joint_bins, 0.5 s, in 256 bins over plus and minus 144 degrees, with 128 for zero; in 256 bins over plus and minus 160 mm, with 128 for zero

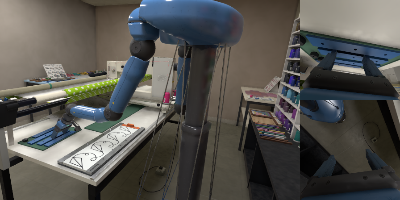R joints 70 -7 117 0 -111 31, 184 -502 930, 0 0 -100, 98 -18 0, 94. L joints 10 20 67 -5 -55 10, 668 331 878, 53 16 -83, -30 95 -1, 80. Torso joints 777. Base. Camera -459 856 1422, 58 -77 -25, -79 -61 5

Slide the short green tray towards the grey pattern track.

128 128 128 128 128 128 255 128 118 142 128 124 127 217 128 128 128 128
